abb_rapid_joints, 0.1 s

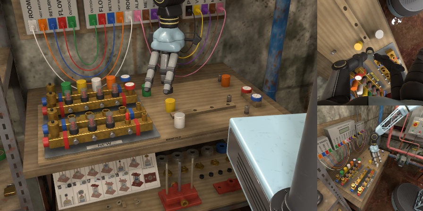R joints -8 46 21 95 -19 44 -120, 705 279 164, -4 2 -100, -92 39 4, 15, tips 0 -19 175, 30 126 155, 0 19 177, -30 126 155. Torso joints 589. Camera -328 396 630, 88 -7 -48, -9 -100 -2
MoveAbsJ [-8.1,45.5,20.8,95.4,-18.6,44.4,-120.0], vmax, fine, tool0;
g_MoveTo 14.7;
Set_thumb [0.0,-19.1,175.0];
Set_index [30.3,126.4,155.4];
Set_middle [0.0,18.9,177.1];
Set_ring [-30.3,126.4,155.4];
Set_torso [589.0];

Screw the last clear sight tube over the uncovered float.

MoveAbsJ [-9.2,46.6,27.1,96.1,-25.7,46.6,-136.1], vmax, fine, tool0;
g_MoveTo 0.3;
Set_thumb [0.0,2.2,166.2];
Set_index [30.3,126.7,155.1];
Set_middle [0.0,-13.2,162.0];
Set_ring [-30.3,126.6,155.2];
